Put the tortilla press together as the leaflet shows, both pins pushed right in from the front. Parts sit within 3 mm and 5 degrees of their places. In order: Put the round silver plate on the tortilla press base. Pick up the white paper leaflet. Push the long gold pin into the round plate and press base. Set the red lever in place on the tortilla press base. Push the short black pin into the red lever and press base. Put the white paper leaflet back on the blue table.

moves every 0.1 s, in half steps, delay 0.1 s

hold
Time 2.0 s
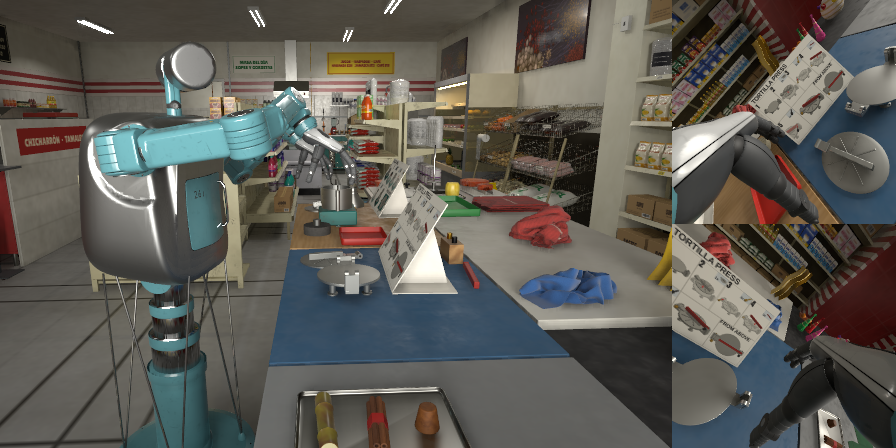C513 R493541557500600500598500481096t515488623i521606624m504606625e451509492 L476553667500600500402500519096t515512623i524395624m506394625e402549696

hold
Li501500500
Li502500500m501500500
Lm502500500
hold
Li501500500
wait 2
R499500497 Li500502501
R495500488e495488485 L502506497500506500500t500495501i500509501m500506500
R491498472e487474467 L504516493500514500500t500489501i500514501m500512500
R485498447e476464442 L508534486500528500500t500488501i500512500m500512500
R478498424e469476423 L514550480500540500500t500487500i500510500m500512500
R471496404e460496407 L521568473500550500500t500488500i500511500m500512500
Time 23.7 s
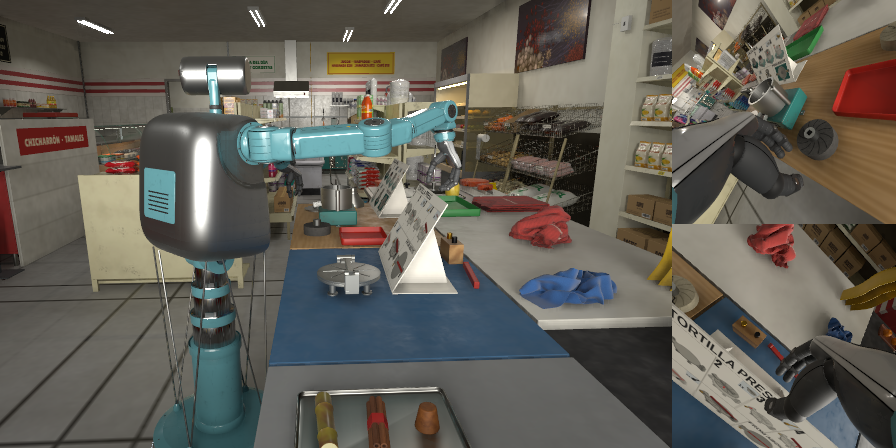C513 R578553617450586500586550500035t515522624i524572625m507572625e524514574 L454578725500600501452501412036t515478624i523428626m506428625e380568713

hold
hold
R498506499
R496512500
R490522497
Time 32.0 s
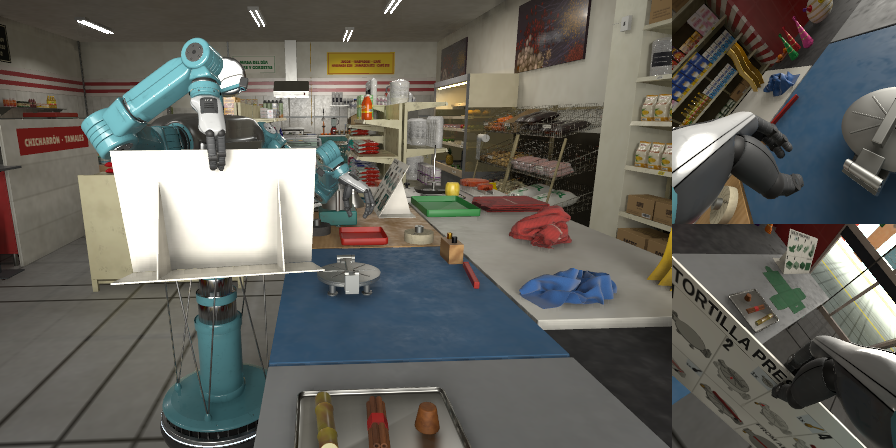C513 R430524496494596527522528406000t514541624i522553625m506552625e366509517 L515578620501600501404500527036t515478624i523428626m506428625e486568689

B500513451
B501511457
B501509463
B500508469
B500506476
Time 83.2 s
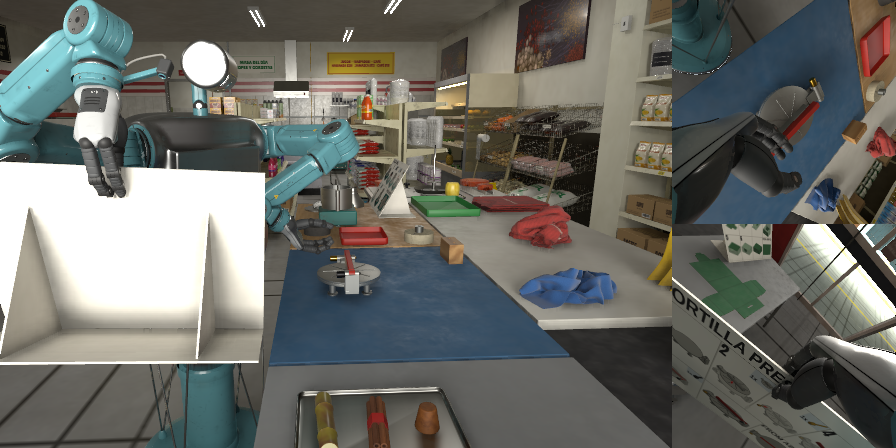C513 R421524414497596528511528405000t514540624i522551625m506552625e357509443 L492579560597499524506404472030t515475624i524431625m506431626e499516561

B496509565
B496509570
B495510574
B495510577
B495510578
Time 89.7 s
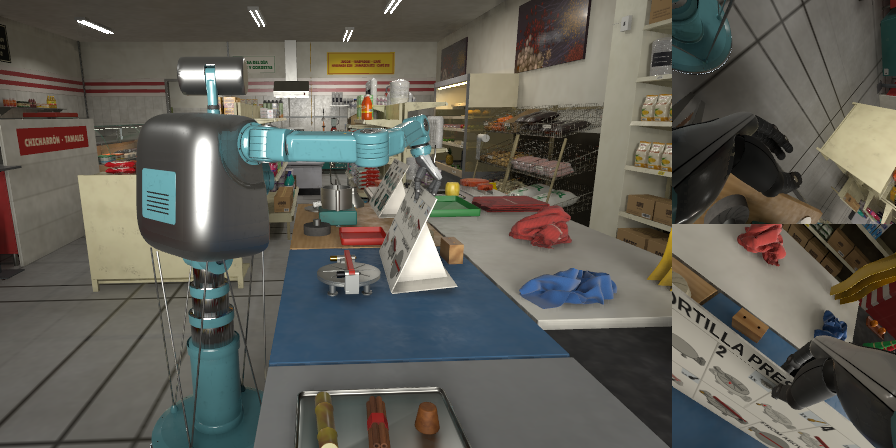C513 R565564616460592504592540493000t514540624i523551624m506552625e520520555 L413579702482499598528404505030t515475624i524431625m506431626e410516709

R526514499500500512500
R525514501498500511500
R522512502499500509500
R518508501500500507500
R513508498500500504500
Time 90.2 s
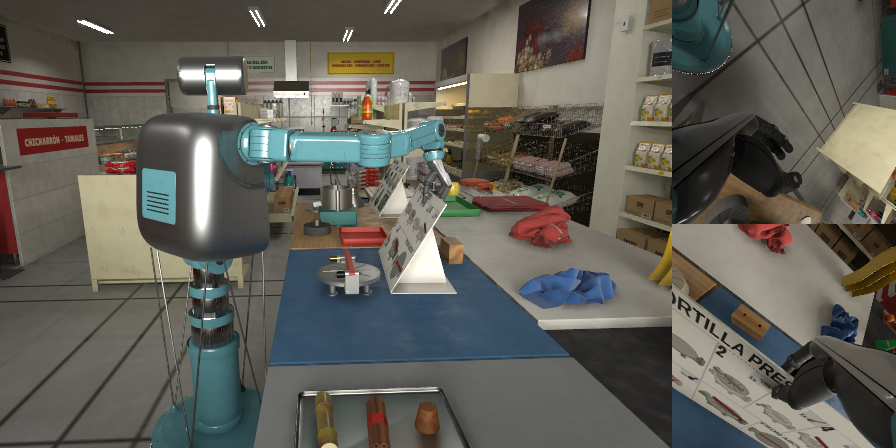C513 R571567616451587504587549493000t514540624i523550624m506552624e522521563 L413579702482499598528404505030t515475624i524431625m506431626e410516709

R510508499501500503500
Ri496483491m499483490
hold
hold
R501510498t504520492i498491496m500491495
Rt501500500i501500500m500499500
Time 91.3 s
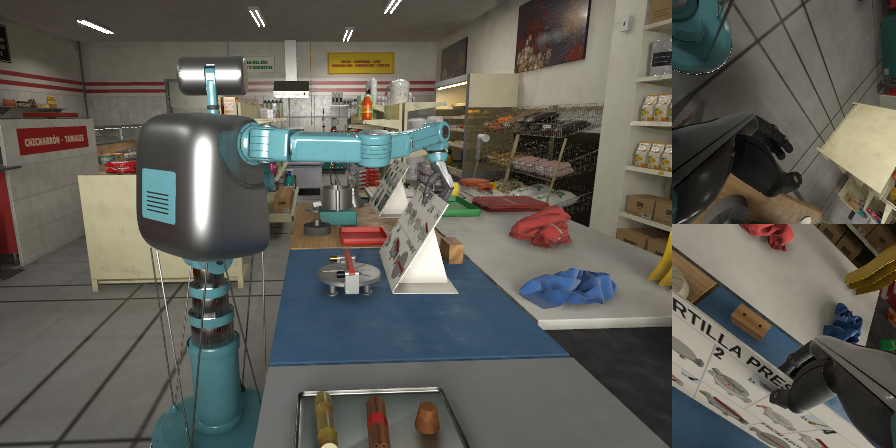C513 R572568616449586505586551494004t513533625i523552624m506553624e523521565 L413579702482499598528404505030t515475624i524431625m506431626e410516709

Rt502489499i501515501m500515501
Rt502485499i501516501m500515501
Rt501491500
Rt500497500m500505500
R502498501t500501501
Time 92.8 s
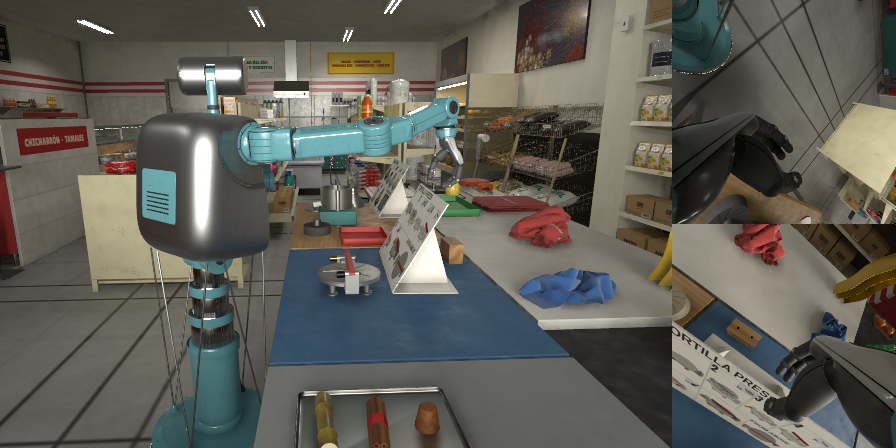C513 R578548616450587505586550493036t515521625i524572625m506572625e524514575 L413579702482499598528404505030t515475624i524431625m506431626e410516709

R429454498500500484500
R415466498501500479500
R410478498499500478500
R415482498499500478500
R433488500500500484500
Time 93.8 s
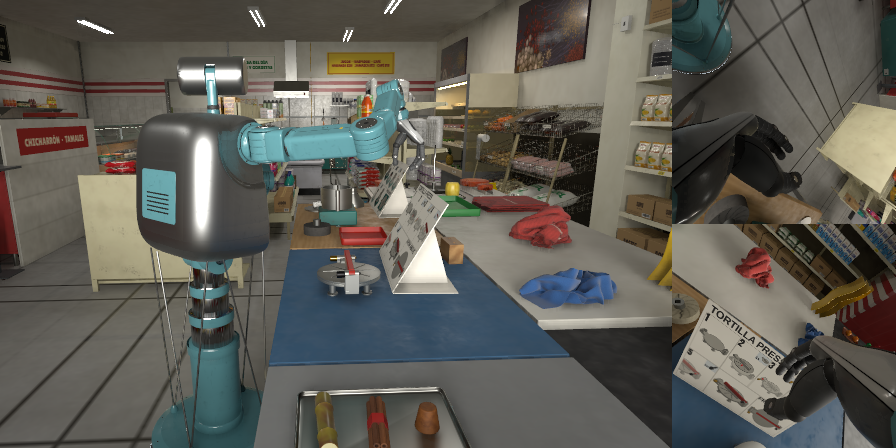C513 R551537616474596505596527493036t515521625i524572625m506572625e519514552 L413579702482499598528404505030t515475624i524431625m506431626e410516709

hold
hold
hold
hold
hold
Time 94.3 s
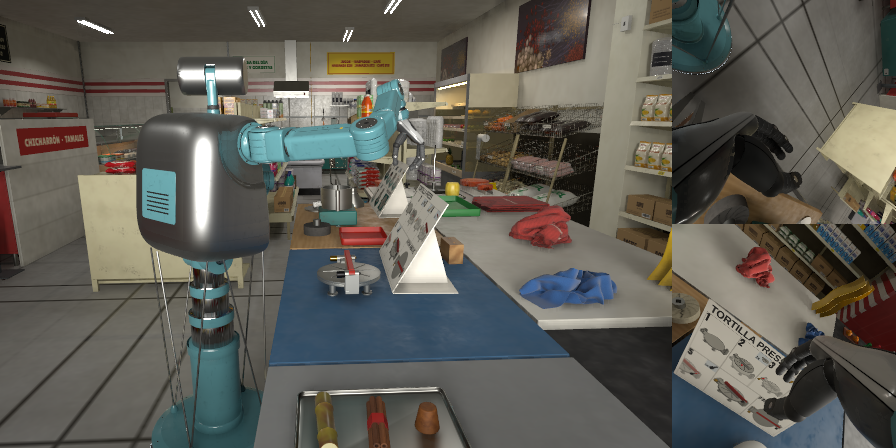C513 R551537616473596505596527493036t515521625i524572625m506572625e519514552 L413579702482499598528404505030t515475624i524431625m506431626e410516709

hold
hold
hold
hold
hold
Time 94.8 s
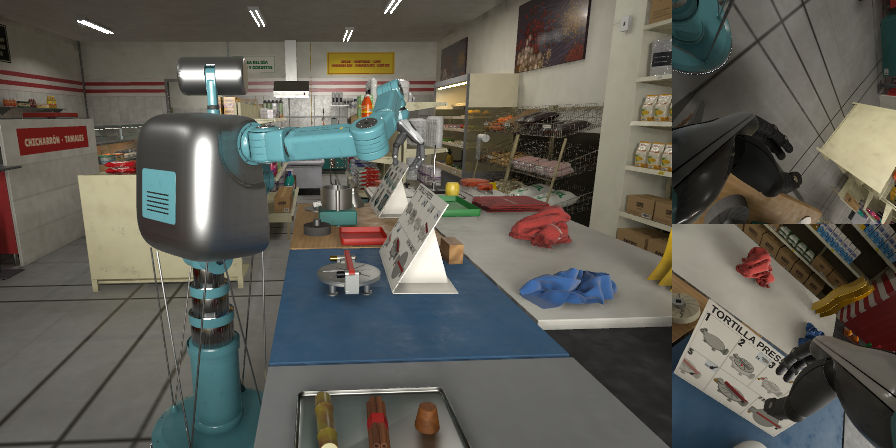C513 R551537616473596505596527493036t515521625i524572625m506572625e519514552 L413579702482499598528404505030t515475624i524431625m506431626e410516709

done
